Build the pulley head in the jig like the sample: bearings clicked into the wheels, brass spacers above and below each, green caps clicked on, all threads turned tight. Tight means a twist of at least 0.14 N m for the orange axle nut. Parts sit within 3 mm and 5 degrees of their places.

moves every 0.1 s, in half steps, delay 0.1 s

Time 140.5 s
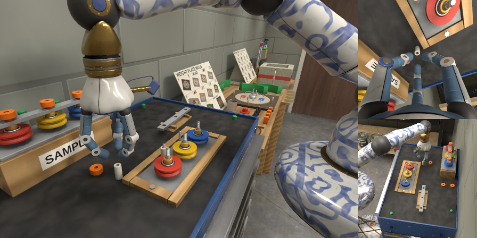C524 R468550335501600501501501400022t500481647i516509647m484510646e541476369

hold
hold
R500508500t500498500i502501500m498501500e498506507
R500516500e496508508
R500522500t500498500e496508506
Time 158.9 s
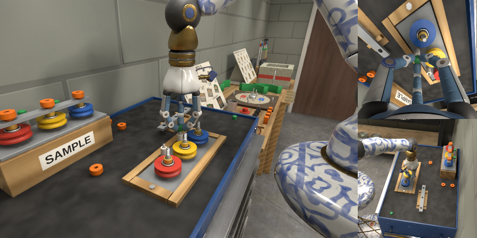C524 R501550367500600501501501400012t500486646i512506647m487507646e573457388

R500508500
hold
R500502500
Ri493498497m506497497
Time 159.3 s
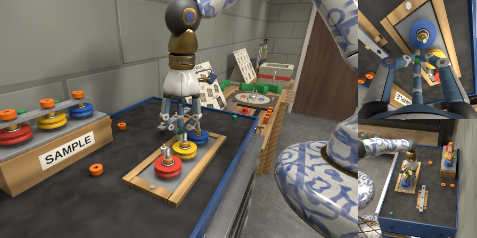C524 R501552366500600501501501400012t500486646i512506647m487507646e573457388

hold
Rt500502500i497499499m503498499
R500498500500496500500t500499500i500499500m501500500
Ri501500500m500501500
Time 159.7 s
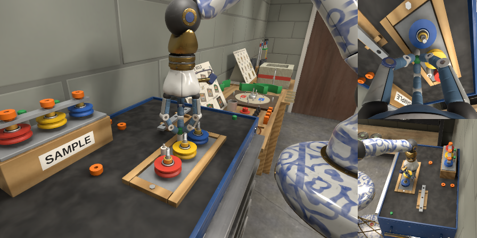C524 R501552366500600501501501400012t500486647i512506647m486507647e573457388

Rt500498500i502501500m499501500
Rt500498500m498501500
Rt500497500i502502500m498502500
R500498500t500497500i504503500m497502500
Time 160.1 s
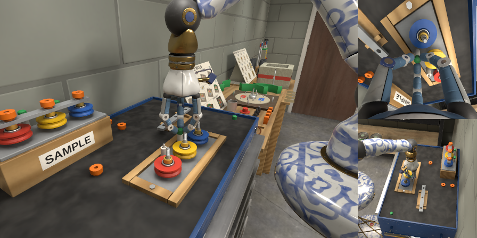C524 R501552366500600501503501400017t500483647i514507647m485508647e573458388

R500494500
R500488500t500498500
R500482500500504500500
R498480501i500501499
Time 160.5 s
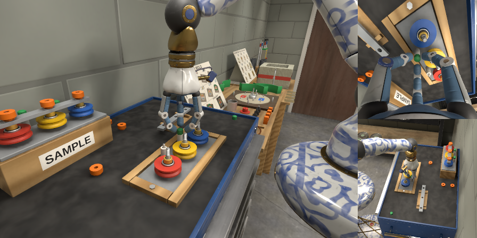C524 R501550366500600501503501400023t500480647i517509647m483510647e573457388

R498484501
hold
R500496500
hold
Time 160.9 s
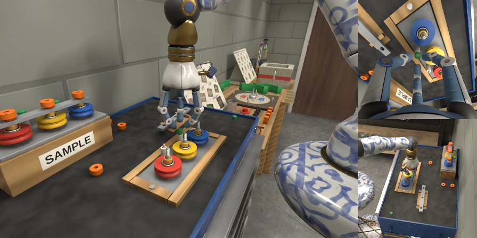C524 R501548366500600501501501400024t500480647i517510646m483510647e574456387

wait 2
Rt500505500i496498500m505497500
hold
Rt500505500i496497500m505497500
Rt500505500i496497500m505497499
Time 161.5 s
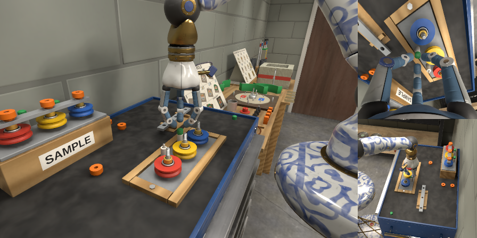C524 R501547366500600501501501400018t500484647i515509646m485508647e574456387

Rt500505500i496497500m505497499
Rt500505500i496498500m505497500
Rt500505500i496498500m504498500
Rt500505500i496498500m504498500
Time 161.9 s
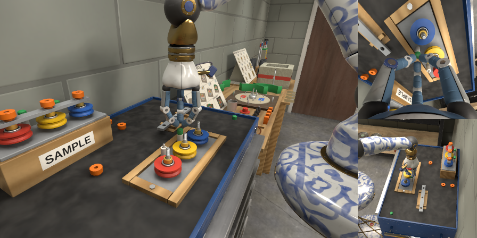C524 R501547366500600501501501400006t500489647i510506647m491505647e574456387

Rt500505500i496497500m505497500
Ri495497500
R500504500t500504498i496497498m504497498
R500510500t500506497i493496496m507496496
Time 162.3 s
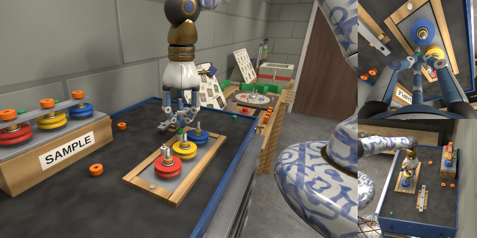C524 R501547366500600501501501400000t500493648i508504648m493504648e574456387

R500516500
R500518500t500506497m507496496
R500516500
R501520502499502498500
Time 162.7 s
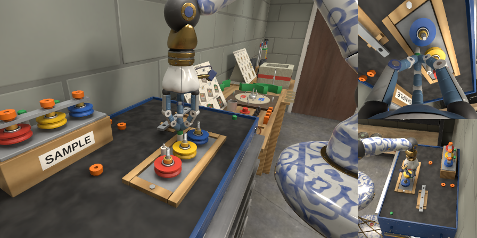C524 R500550366500600500501500400000t500493647i507504647m494504648e573457387

R501524502t500508496i491495495m510494494
R501524502
R501526504m510494495
hold
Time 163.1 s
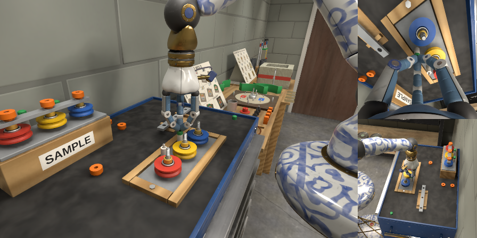C524 R500550366500600500500500400000t500493647i507504647m494504647e572457388

R501522504
R501514502
R501504502
R501494502
R503490501
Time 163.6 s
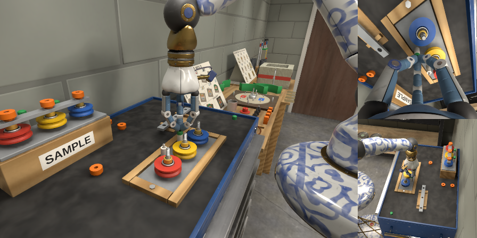C524 R500550366501600500500500400000t500494647i507504647m494504647e573457387

Rt500508496
Rt500509496i490494495m511493494
Rt500510495i489493493m512493492
Rt500511495i488493493m513492492
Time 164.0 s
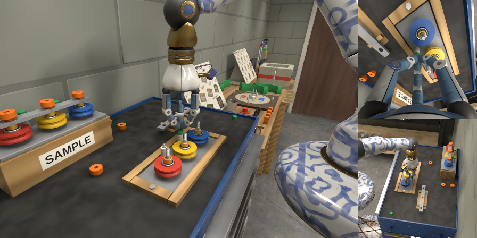C524 R501549366501600500500500400000t500494647i507504647m494504648e573457387

R501490502t500508496i490494494m510493493
R501478502t500498498i499500497m500499497
R513468512500498500500t500487499i510506499m490505499
R531468531500494500500t500484500i513508500m486508500
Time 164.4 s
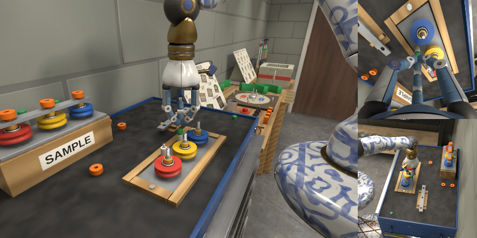C524 R501546366501600500500500400000t500492647i507504646m493504647e574456387

R551480549500492500500t500487500i512507501e559482510
R563496560500490500500
R568510566500490500500t500498500m497502500
R570518568499490498500
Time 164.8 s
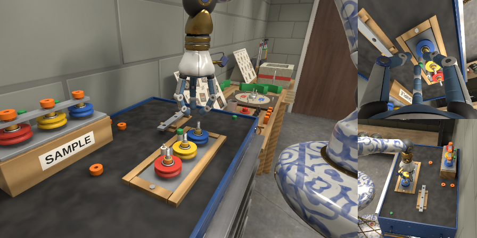C524 R512543377500600500506500400029t500478646i519511647m481511647e585452388

R570520568499490498500
R570520568500488500500
R570520566502488499500
R570520568502490499500
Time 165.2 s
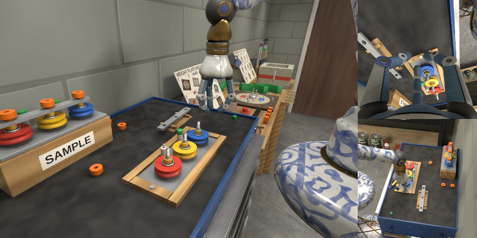C524 R526547391500600500515500401030t500477647i520512647m480512647e599450389

R568518566501490497500
R568518566499490498500
R564518561499490498500e552512519
R556516552502492499500e544512515
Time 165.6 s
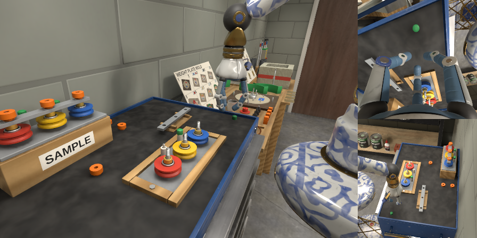C524 R541551405501600499522499402030t500477647i520512647m480512647e610451391

R540510538502494499500e531508508
R526506524
R515504516500498500500
R507502508500498500500
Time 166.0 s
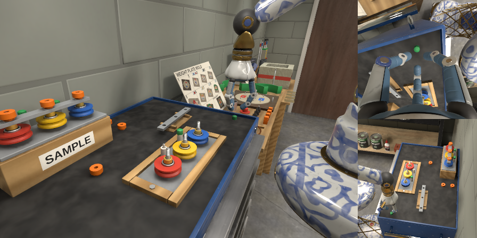C524 R548553412501600500525499403030t500477647i520512647m480512647e618453394

R503502503
hold
R500500500
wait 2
R500506500500494500500t500501500i499499500m501499500
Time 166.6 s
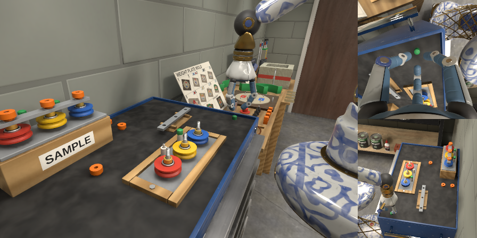C524 R549554413501600500526499403030t500477647i520512647m480512647e618453394

R501514502500488500500
R501520504500486500500
R501522502502490499500
R500524500
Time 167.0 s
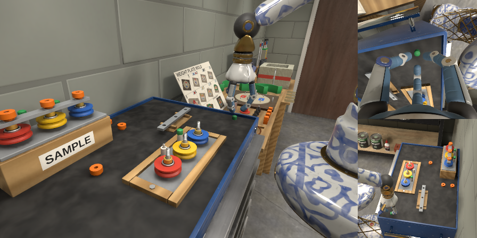C524 R549556414501600499532499405028t500478647i519511647m481511647e618455396

R500524500500498500500
R501522502
R500518500
R500512500
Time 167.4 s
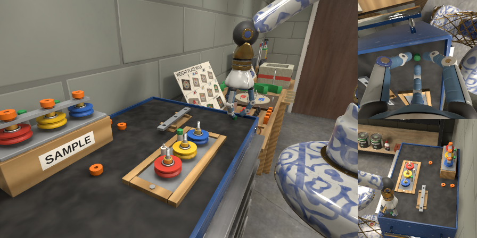C524 R549561414501600500535499406028t500478647i519511647m481511647e617456399

R500508500
hold
hold
hold
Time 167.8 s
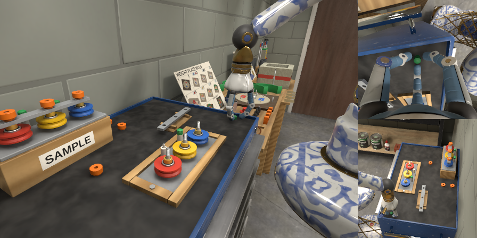C524 R549563414501600500535499406028t500478647i519511647m481511647e616457400

Rt500505500i496498500m505497500
hold
Rt500505500i495497500m505497500
Rt500505500i495497500m505497500
Rt500505500i495497500m505497500
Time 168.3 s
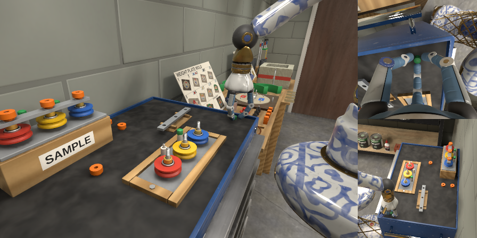C524 R549563414501600500535500406019t500483647i515509647m485508647e616457400

Rt500505500i495497500m505497500
Rt500502499i497498498m503498498
Rt500504497i494496496m507496495
R499496498
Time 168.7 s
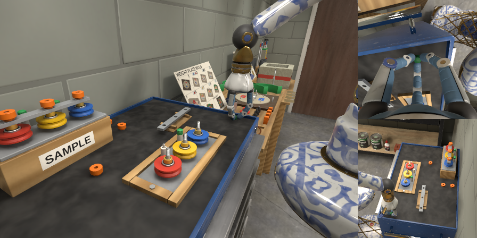C524 R549563414501600500535500406012t500486648i513507648m488507648e616457399

R496488495i494497497m506497497
R484480487500502500500
R467476476500506500500
R448476460500508500500
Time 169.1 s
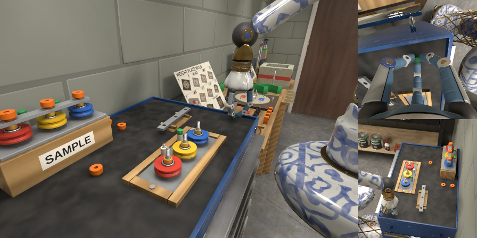C524 R548561413501600500534500406012t500486646i512507647m488507647e616456398

R433478446500510500500
R424478439500512500500
R421480438500512500500
R419480439498512501500
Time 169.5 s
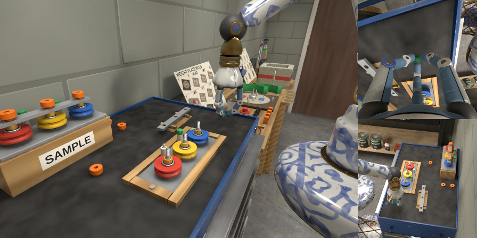C524 R535556402501600500527500404012t500486646i512507647m488507647e605454396

R419480439498512501500
R418480437501512502500e435510497
R422480435501510502500e434512495
R424480435498510501500
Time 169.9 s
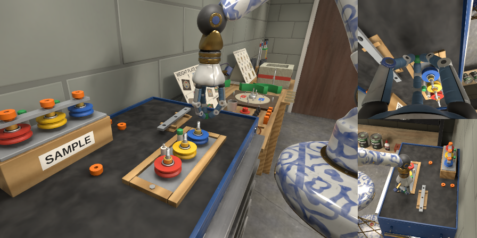C524 R518552389501600500519500402012t500486646i512507647m488507647e591455395

R427480431498512501500
R434482427501512502500
R442480419501512502500
R451482414500512500500
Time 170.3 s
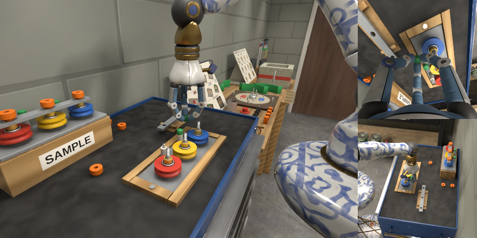C524 R503548375501600500511500401012t500486646i512507647m488507647e577457391

R457484407498512501500
R463492413499510503500
R474504431501508502500
R483514455
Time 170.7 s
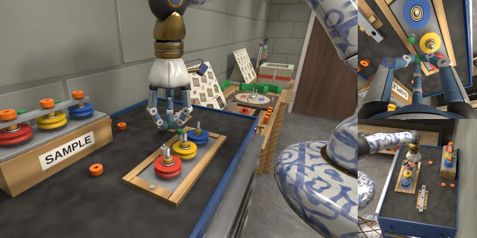C524 R494545356501600500503500400012t500486646i512507647m488507647e566459383

R491518476e480514499
R496516491
R499510498
R500506500
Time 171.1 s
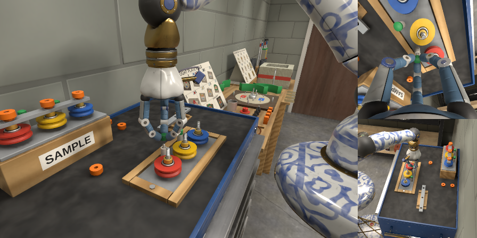C524 R491548350501600501501501400012t500486646i512507647m488507647e561461382

hold
hold
hold
R500502500500502500500
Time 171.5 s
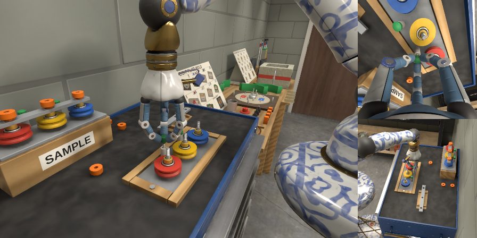C524 R491549350501600501501501400012t500486646i512507647m488507647e561461382

R500506500
R502508499
R502508499
R500510500
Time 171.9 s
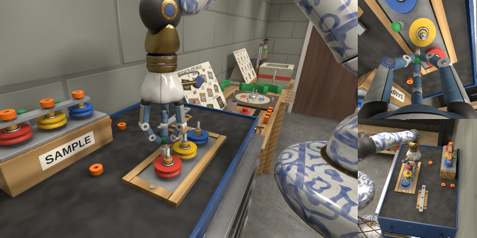C524 R491550350501600501500501400012t500486646i512507647m488507647e561462382

R500510500
R500508500
hold
hold
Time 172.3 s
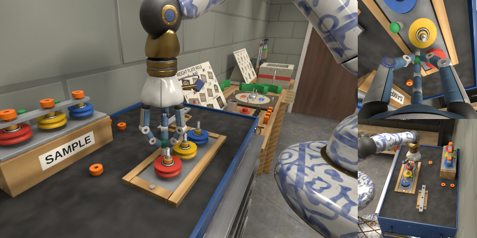C524 R491552350501600501500501400012t500486646i512507647m488507647e560462382

hold
R500500500500496500500t500502500i497498499m503498499
R500500500500494500500t500499500i499500500m501500500
Ri501500500m499500500
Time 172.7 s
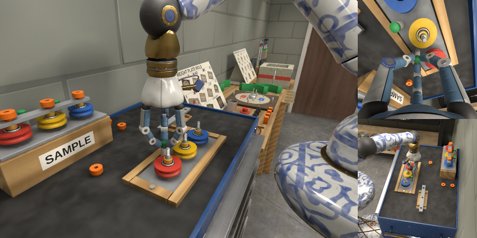C524 R491552350501600501502501400012t500486647i513507647m488507647e560462382

Rt500498500i501501500m499501500
Rt500498500i502501500m498501500
R500498500t500497500i503502500m497502500
R501494502i503502500m496503500
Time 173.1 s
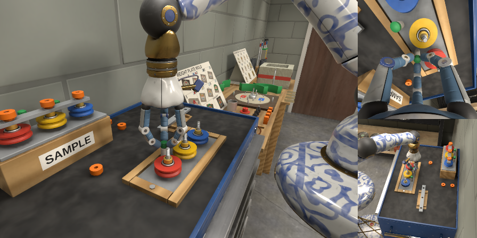C524 R491552350501600501503501400017t500483647i514508647m486508647e560462382

R500490500t500498500
R500484500500502500500
R500480500500504500500t500499500
R500482500498504501500m500500499
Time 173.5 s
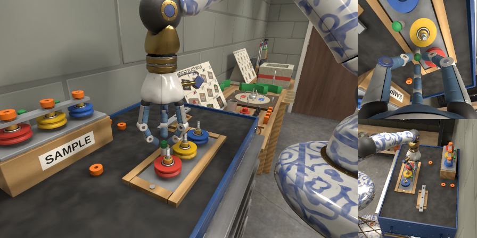C524 R491550350501600501502501400023t500481647i517510647m483510647e561462382

R500488500
hold
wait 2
Rt500505500i495497499m504498500
hold
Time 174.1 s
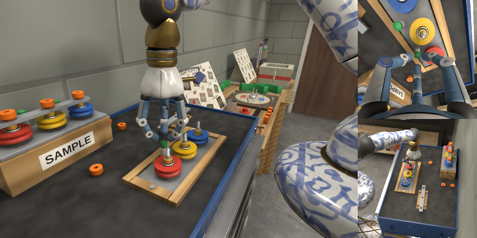C524 R491548350500600500501500400023t500480647i517510647m483510646e562461382

Rt500505500i495497500m504498500
Rt500505500i496498500m504497500
Rt500505500i496498500m504497500
Rt500505500i495497500m504497500
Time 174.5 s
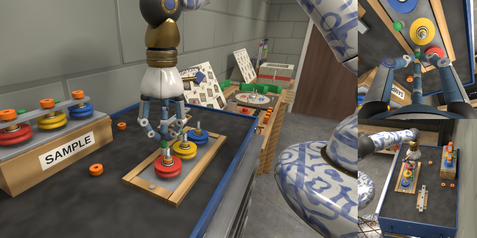C524 R491548350501600500500500400012t500486647i512507647m487508646e562461382

Rt500505500i496497500m504498500
Rt500505500i495497500m504498500
Rt500505500i496498500m504498500
Rm505497500
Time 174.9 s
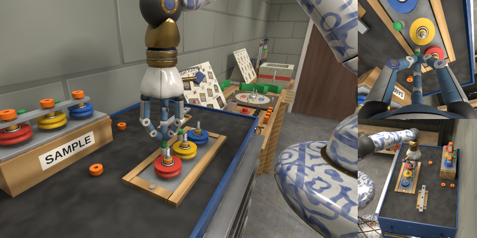C524 R491548350501600500500500400001t500492647i507504647m492505647e562461382

R500502500t500504498i495497497m504498498
R500508500t500506497i492495496m506496497
R502514499i493495496
R502516499i493495496m506496497
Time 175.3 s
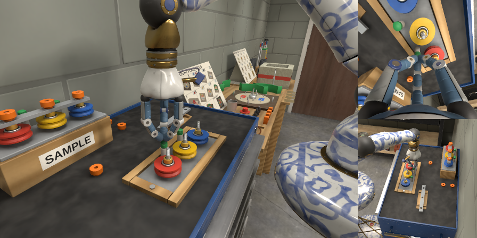C524 R491549350500600500500500400000t500493647i506504648m493504647e562461382

R501516502502500499500
R501520502t500508496i490494494m509495495
R499524503
R499526503
